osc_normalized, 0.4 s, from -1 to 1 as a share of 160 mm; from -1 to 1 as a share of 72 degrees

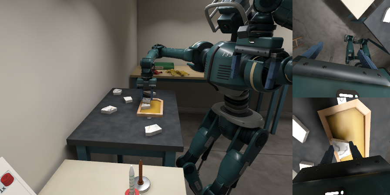R 382 -262 56, -1 0 -100, -88 47 1, 48. L 292 334 308, 0 0 -100, 0 -100 0, 110. Base. Camera 784 723 444, -35 -87 -34, -93 37 1

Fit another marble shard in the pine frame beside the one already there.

[0.007, 0.014, -0.054, 0.000, 0.000, 0.000, 0.17, 0.000, 0.000, 0.000, 0.000, 0.000, 0.000, -1.00, 0.000, 0.000, 0.000]
